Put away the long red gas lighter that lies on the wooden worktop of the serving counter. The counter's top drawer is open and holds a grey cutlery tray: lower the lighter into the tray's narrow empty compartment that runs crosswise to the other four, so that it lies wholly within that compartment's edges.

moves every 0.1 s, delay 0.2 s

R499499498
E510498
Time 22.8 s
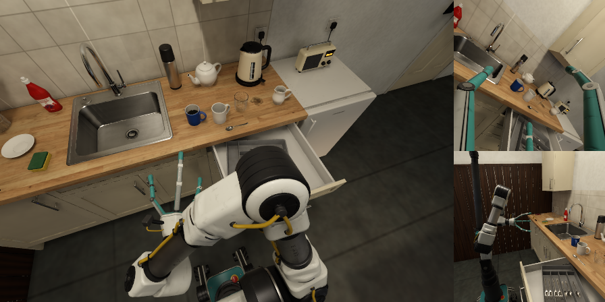C559 R458644319490507599597479511175t500404700i583548700m417548700e515572278 E480558

E536493
E568486
E595480
E603478
E591481
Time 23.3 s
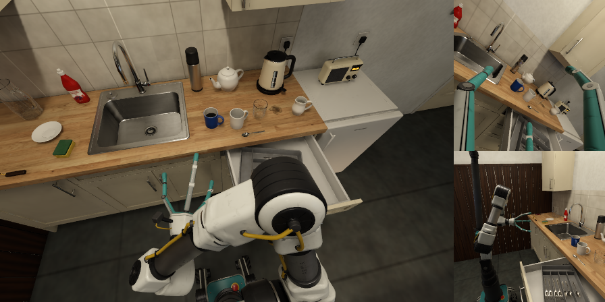C556 R473644324507507599598479494175t500404700i583548700m417548700e522572274 E489556

E560488
R499499499
hold
hold
hold
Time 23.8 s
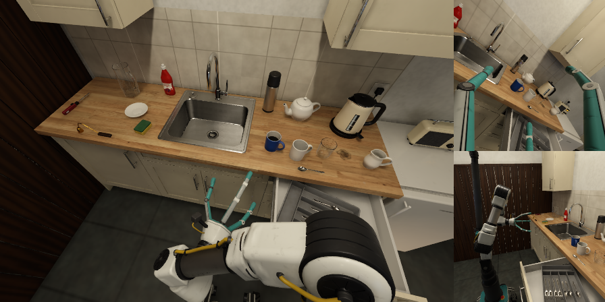C552 R508646326543507590589479459175t500404700i583548700m417548700e536574261 E511552

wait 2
R504500500498500503500t500502500i498499500m502499500
R511501501496500507500t500508500i493496500m507496500
R520502503492500512500t500512500i490494500m510494500
R527503504490501515500t500511500i490495500m510495500
R533504505489501518500t500511500i491495500m509495500
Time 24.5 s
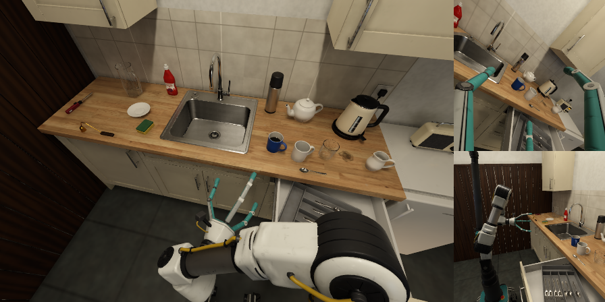C552 R511646326544512589589482459166t500410700i577545700m423545700e540574261 E511552

R536506505488501519500t500511500i491495500m509495500
R539508504488501520500t500511500i491494500m509494500
R542509504489502521500t500511500i491494500m509494500e586524489
R545511504490503521500t500511500i491494500m509494500e586530484
R547513504490504521500t500511500i490495500m510495500e585536480
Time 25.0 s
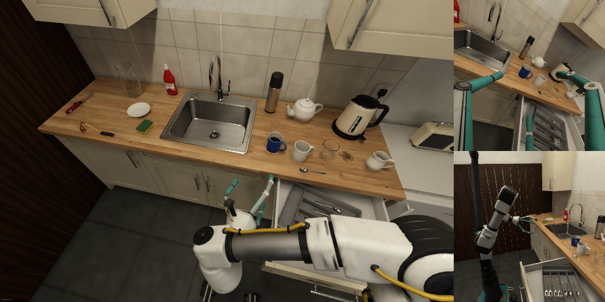C552 R525651328539536585591499459129t500430700i562535700m438535700e569577261 E511552

R550516504491505521500t500511500i490495500m510495500e584543476
R553517504492506521500t500511500i490495500m510495500e581549471
R557519503493507521500t500511500i490494500m510494500e578555465
R560519502494508520500t500512500i490494500m510494500e573559459
R562519500495509519500t500512500i490494500m510494500e565561455
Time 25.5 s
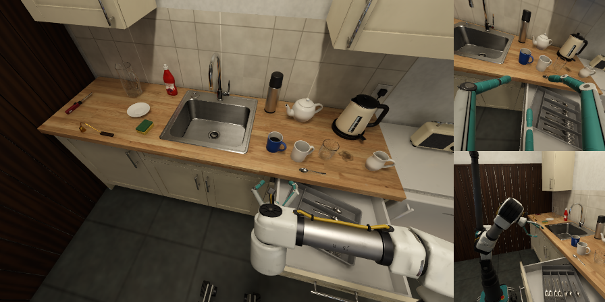C552 R545658329529557577585520452092t500449700i546527700m454527700e603591252 E511552

R563518499496510517500t500505500i490494500m510494500e556561453
R563516498496510514500t500510498i487493498m513493498e546558453
R561515497497510512500t500503500i499499500m501499500e536554455
R553512496498509509500t500505499i494497499m506497499
R541509496499508506500t500499501i502501501m498501501
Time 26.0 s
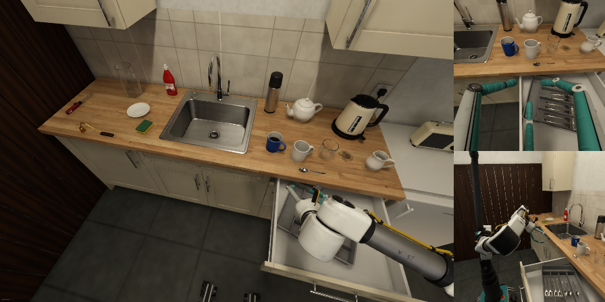C552 R570667329523569569571537440054t500465699i528516699m472516699e627614235 E511552

R525505497499505503500
hold
R503500499
hold
hold
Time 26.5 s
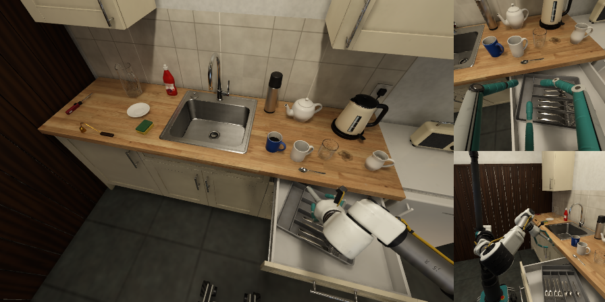C552 R583670328523572566563540434057t500465700i530517700m470517700e634627225 E511552

hold
hold
hold
R497497499
hold
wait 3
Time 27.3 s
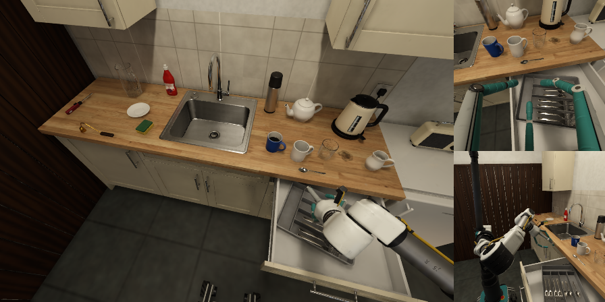C552 R583670328523572566563540434057t500465700i530517700m470517700e634627225 E511552

B501502501
B504509504
B509520509
B513531513
B517541518
B521548522
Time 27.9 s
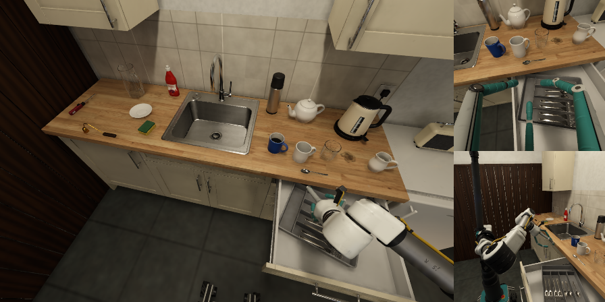C552 R581670329523572566563541434057t500465700i530517700m470517700e631627227 E511552

B524554524
B525557526
B526559527
B526559527
B524557526
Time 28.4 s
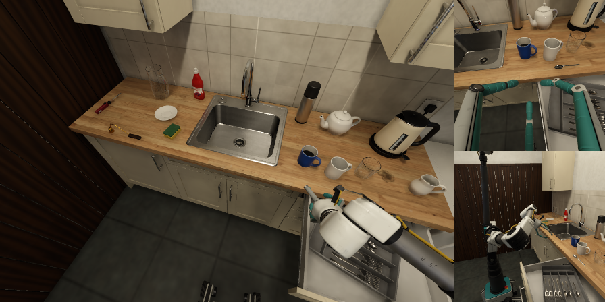C552 R581670329523572566563540434057t500465700i530517700m470517700e631625227 E511552

B522553524
B520546521
B517538518
B513528513
B508518508
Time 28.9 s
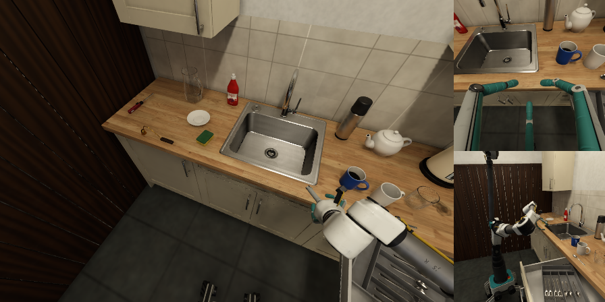C552 R584670328523572565563540434057t500465700i530517700m470517700e635627226 E511552

B504508504
B504506504
B509512507
B517523511
B524534515
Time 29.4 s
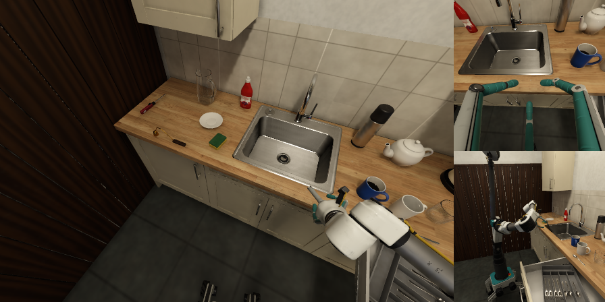C552 R585670328523572566563540434057t500465700i530517700m470517700e636628224 E511552

B529542519
B533547523
B537550525
B538551526
B538552527
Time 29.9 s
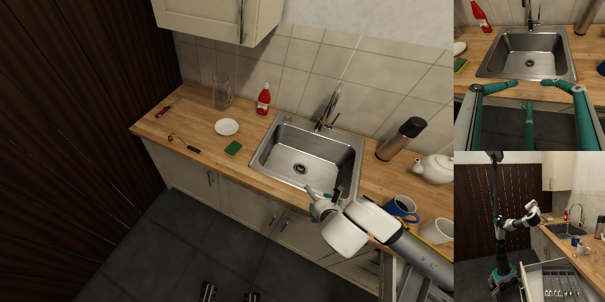C552 R581670329523572566563540434057t500465700i530517700m470517700e629625231 E511552

B538551527
B536548525
B532543522
B527537519
B521529515
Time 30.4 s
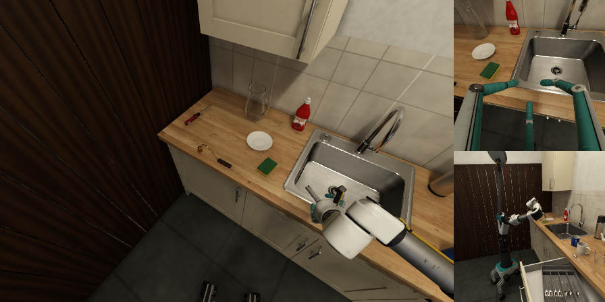C552 R583670328523572565563540434057t500465700i530517700m470517700e634626225 E511552

B514519510
B507509505
B505505503
B509508505
B517516509
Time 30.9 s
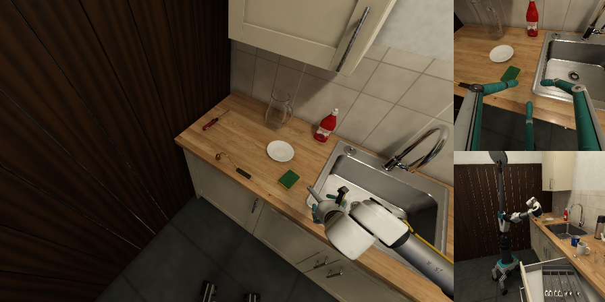C552 R585670327523572565563540434057t500465700i530517700m470517700e637628223 E511552

B526524514
B534532519
B541537522
B545541525
B547542526
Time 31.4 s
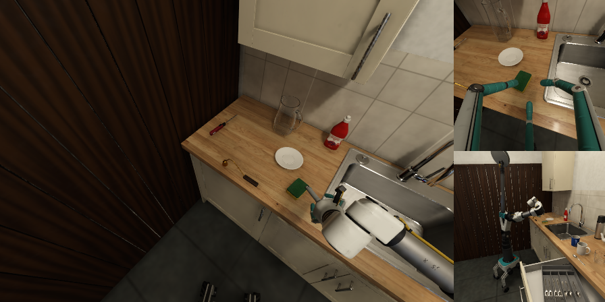C552 R581670329523572566563541434057t500465700i530517700m470517700e631626227 E511552

B548543527
B548542527
B546540526
B541536523
B535531520
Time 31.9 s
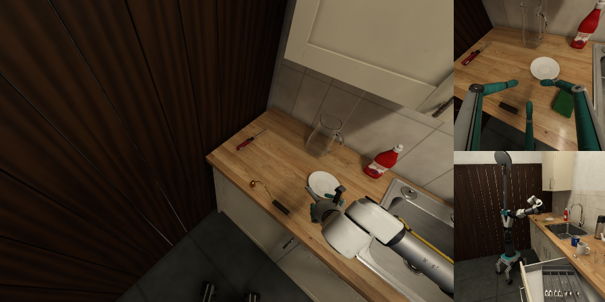C552 R582670328523572566563540434057t500465700i530517700m470517700e633626225 E511552

B528525516
B521518511
B512510506
hold
hold
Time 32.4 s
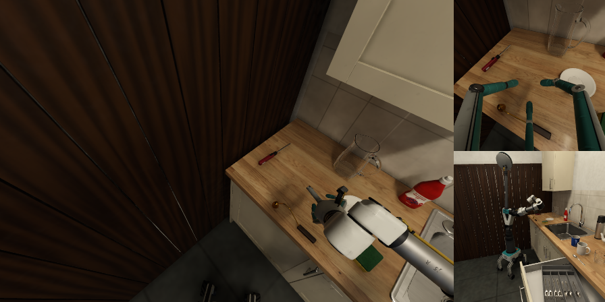C552 R585670327523572565563540434057t500465700i530517700m470517700e636628223 E511552

hold
hold
hold
hold
hold
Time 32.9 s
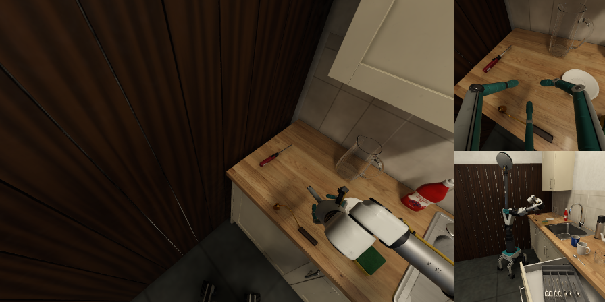C552 R584670328523572566563540434057t500465700i530517700m470517700e634628224 E511552

hold
hold
R494502509498500501500
R489505520496500502500
R483509535492500503500
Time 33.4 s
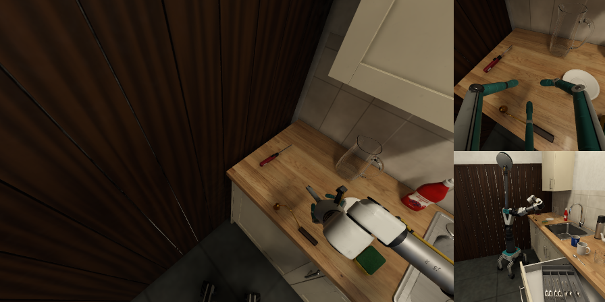C552 R583670329523572565563540434057t500465700i530517700m470517700e634627226 E511552

R478512546490499504500
R475514553489499505500e476481555
R473516557488499506500e473484557
R473516558488499506500
R472516559488499506500
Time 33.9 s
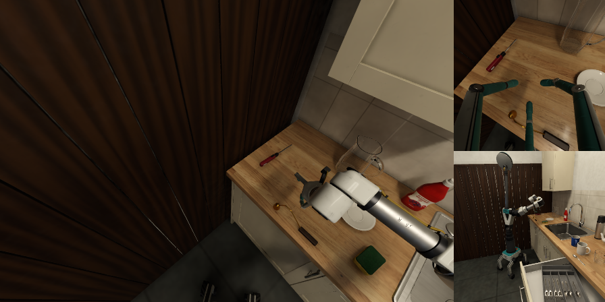C552 R576676344519581556562535429057t500465700i530517700m470517700e628620241 E511552

R473516559488499506500
R472516559489499506500
R472516559489499506500
R472517558489499506500
R473517557489499506500
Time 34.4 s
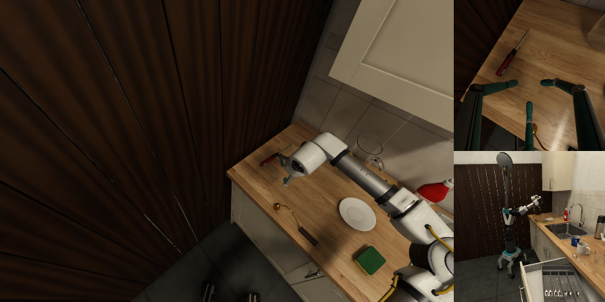C552 R565683367511591540560526424057t500465700i530517700m470517700e614617266 E511552

R474516555489499506500
R478514548491500505500
R482511538493500504500
R488506523
R494502511499500501500
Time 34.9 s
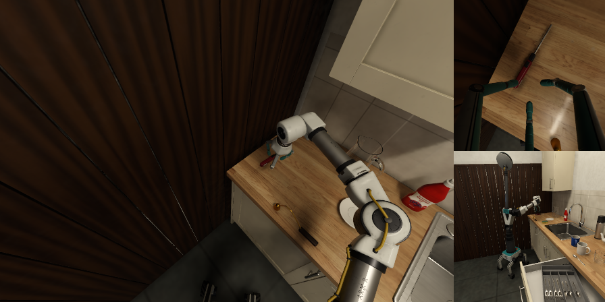C552 R554691389502597523558517421057t500465700i530517700m470517700e591626291 E511552

hold
hold
hold
hold
R498509501
R499521505
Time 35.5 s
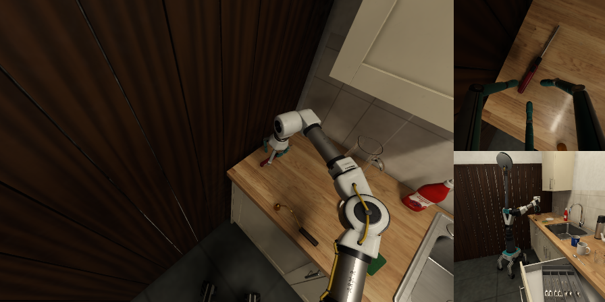C552 R553692392501598522558517420057t500465700i530517700m470517700e587628294 E511552

R499534508
R499539511501500500500
R499537510e496519507
R499531508
R499520504
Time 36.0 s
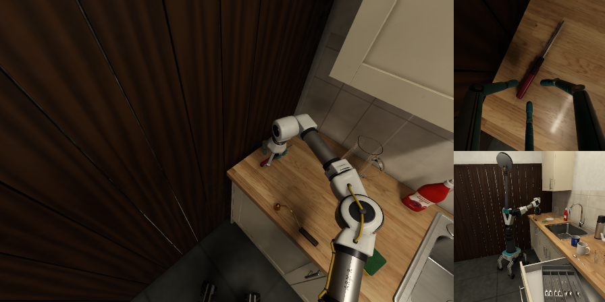C552 R553701395501598522558517420057t500465700i530517700m470517700e587633296 E511552

hold
hold
hold
Rt500503500i497498500m502499501
Rt500509500i492495500m507496501
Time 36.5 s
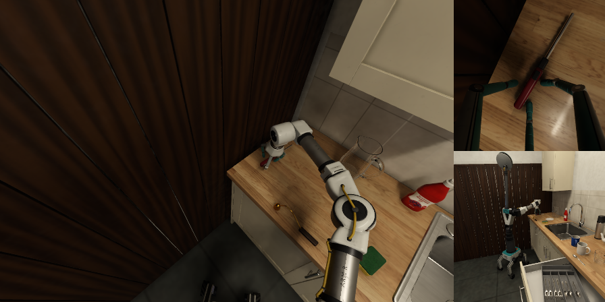C552 R553709398501597523558518421056t500465700i530517700m471517699e586636298 E511552

Rt500513500i489494500m510494501
Rt500513500i489494500m511494500
Rt500512500i490494500m511494500
Rt500506498i492495498m508496498
R499499499t500514494i483489492m517490493
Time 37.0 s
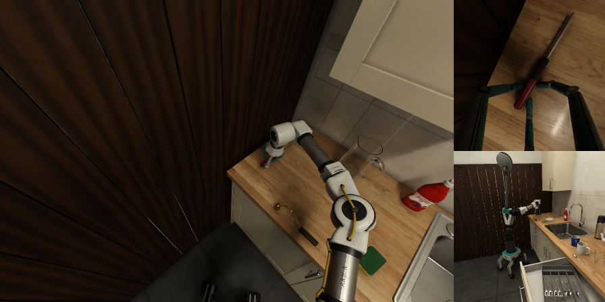C552 R553710398501597523558518421031t500479700i519511700m480511700e586636298 E511552

Rt500523490i473483486m526484487
Rt500524491i475483487m524483488
Rt500526491i482482491
Rm517482491
Rt500525491i485481491
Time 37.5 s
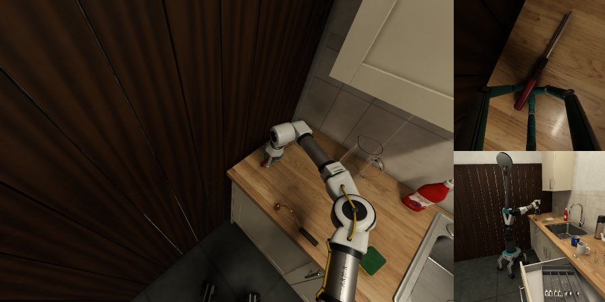C552 R553710397501597523558518421013t500482698i504509695m495509696e586636297 E511552

Ri485481491
hold
Ri485480491m516481490
R499492499
R499480499
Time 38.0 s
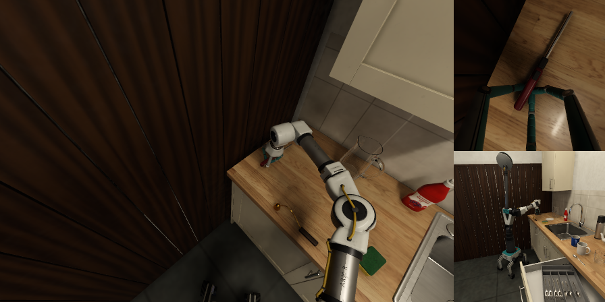C552 R553710397501597523558518421013t500482698i504509696m495509696e586636297 E511552

R499465498i486479491m515480490
R500451496501499499500
R503447487502496497500
R509451473504492493500i487479491
R515460458505488490500
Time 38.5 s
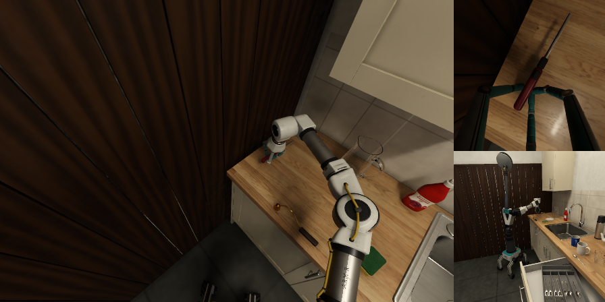C552 R554699397501597523559518421013t500482698i504509696m495509696e585632297 E511552

R520470448507485487500i488479491m514479491
R522478443507483486500
R522482440508482485500
R522484440507482485500e544483447
R522484440507482485500i489479492m513479491e542487445
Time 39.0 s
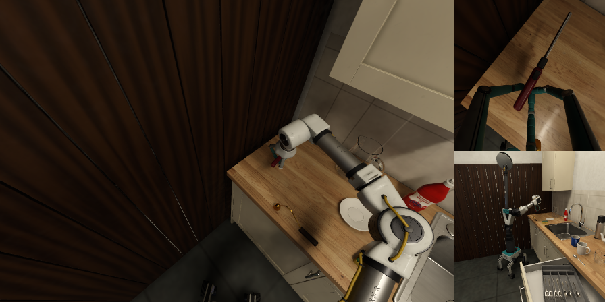C552 R562685380511594533575514435012t500481698i504508696m495508696e600620283 E511552

R522484440507482485500e539491444
R523485440507481485500
R523485439507482485500
R523485439507482485500i490478491m512479491
R523485440507482485500
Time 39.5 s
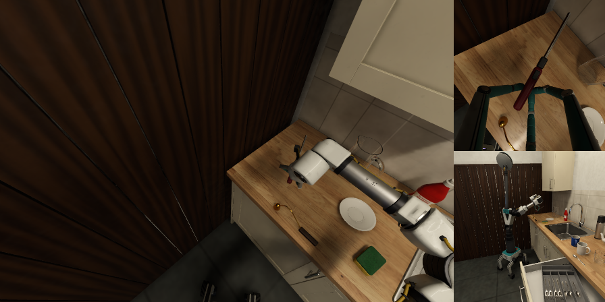C552 R572678357520585548591503458012t500481699i504508696m495508696e617614260 E511552

R523485441507482485500
R521486446507484486500t500527490i491479492m511479491e530529436
R517488454506486488500e523529444
R512491467504490491500e516524458
Ri492478492m510479491
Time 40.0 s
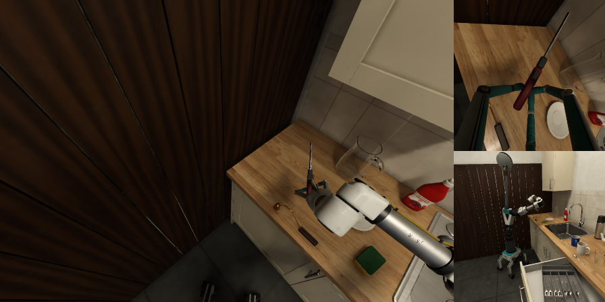C552 R581672335522575563597486481012t500480699i504507696m495508696e631622234 E511552

hold
hold
Ri493479493m509479492
hold
B499500499
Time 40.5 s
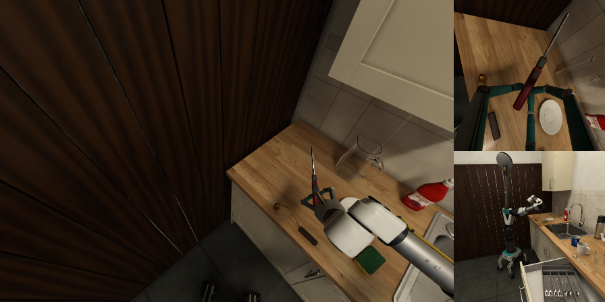C552 R584671329522572566597481488012t500480699i505507696m495507696e634627224 E511552

B494494491
B484485477
Ri494478493m508478493 B472474462
B463467451
B458463445
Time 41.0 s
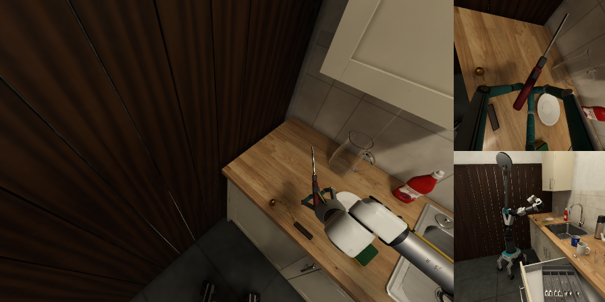C552 R586670328523572565597480488012t500480699i505507696m495507696e638628221 E511552

B458464444
R498499499 B462468450
B470475460
B481485474
B492494488
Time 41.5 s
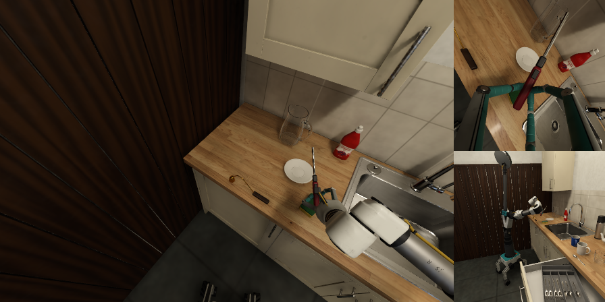C552 R583671329522572566598482487012t500479699i505506696m495507696e631628229 E511552

B494491488
B488479475
B479465460
Rt500529490i495479494m507479493 B473455450
B470451445
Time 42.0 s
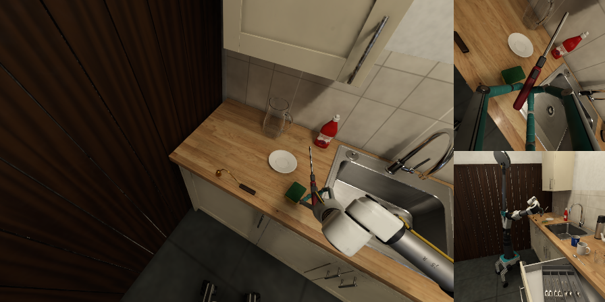C552 R585670328524572565597479488012t500479699i505506696m495507696e636626227 E511552

B471453445
B474461450
B479471461
R489496502 B487484477
B495493489
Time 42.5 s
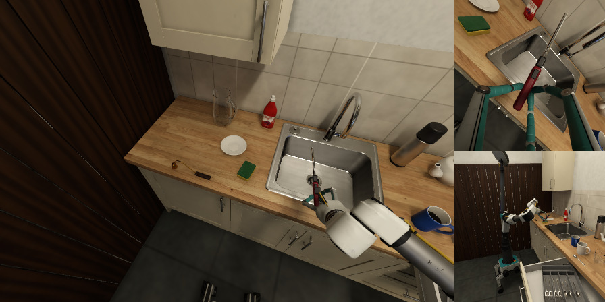C552 R583671329522572566598482487012t500479699i505506697m495507696e630628228 E511552

B497489486
B493475473
B489460459
B486449449
B485444444
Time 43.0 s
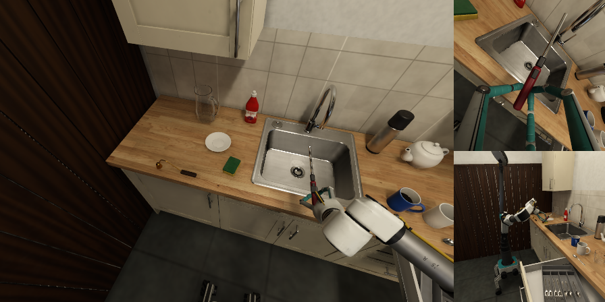C552 R587670328524572565597479488012t500479699i505506697m495507696e640627222 E511552

B485447444
B486456450
B489468462
B493482477
B497492489
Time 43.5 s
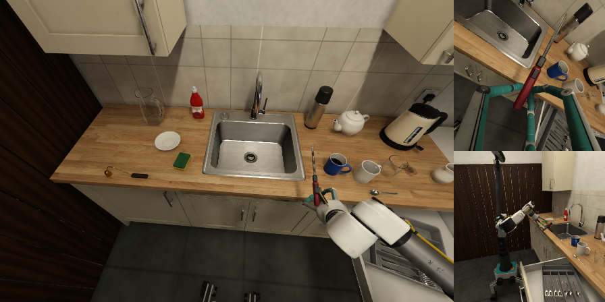C552 R583671329522572566598482487012t500479699i505506697m495507696e629628227 E511552

B500490487
B501476475
B500460462
B499449452
B499444446
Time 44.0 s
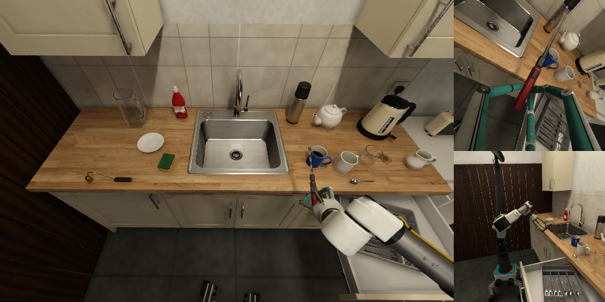C552 R585669329524572565597479488012t500479699i505506697m495507696e637625226 E511552

B500446446
B500453451
B499464460
B499477472
B499490487
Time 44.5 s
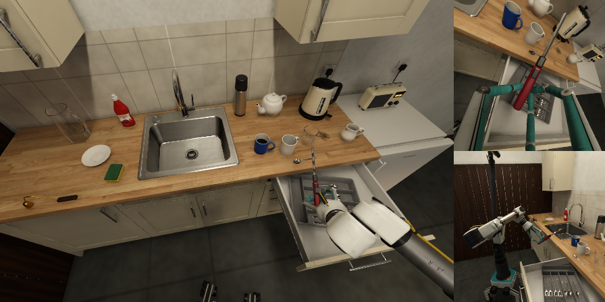C552 R583671329522572566598482487012t500479699i505506697m495507696e631627224 E511552

hold
hold
hold
hold
hold
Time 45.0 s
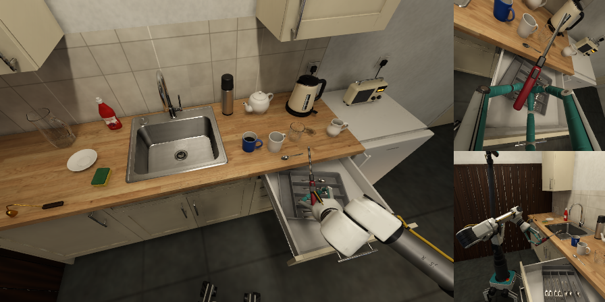C552 R582670329523572566597480488012t500479699i505506697m495507696e633625226 E511552

hold
hold
Rt500530489m506479493
hold
hold
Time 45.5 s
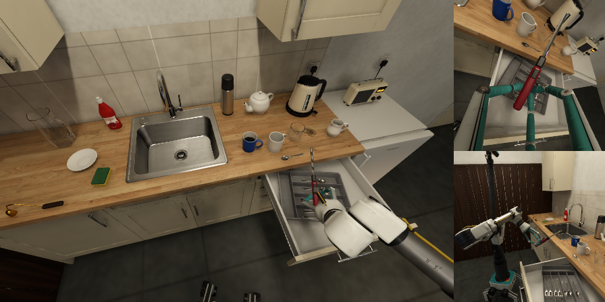C552 R584670329522572566597481487012t500479699i505506697m495507696e634627224 E511552

hold
R498501501496500501500
R497503504492500503500
R497506507486501505500
R496509510482501506500
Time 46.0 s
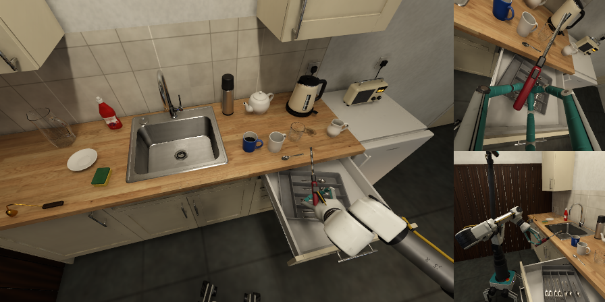C552 R584671329522574563598482488012t500479699i505506697m495507696e634626226 E511552

R495510511479501507500
R495511512478501508500
R495512513478501508500
R495513513478501508500e487492533
R495514513478501508500
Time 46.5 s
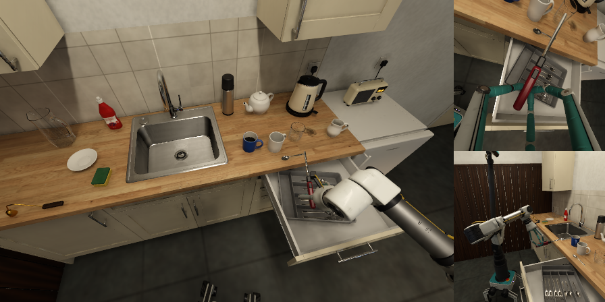C552 R582676332515590542599488491012t500479699i505506697m495507696e631622235 E511552

R495517513478501508500
R496529513479501508500
R496543513481501507500
R497556511487501505500e494520529
R498563508493500503500e499523520
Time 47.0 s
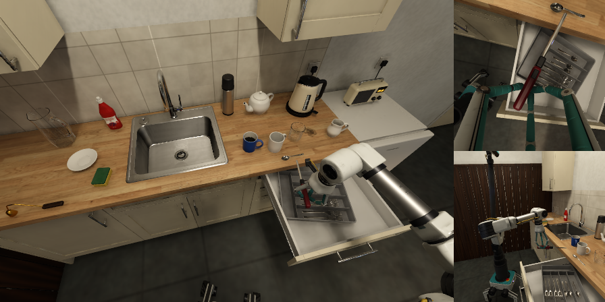C552 R580688336503600509600498491012t500480699i505506697m495507696e624621253 E511552

R499566505e503526513
R499565503e504526510
R499557502
R499545502
R499528501
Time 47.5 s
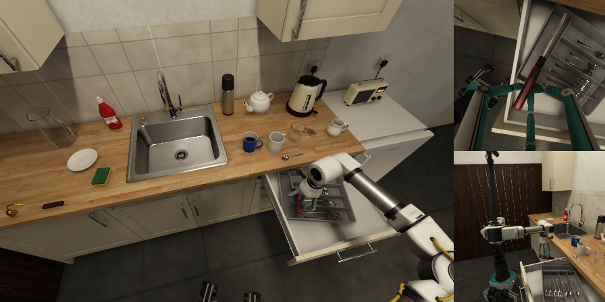C552 R580712338501600502600500492012t500480699i505506697m495507696e623629259 E511552

hold
hold
R498499499
hold
hold
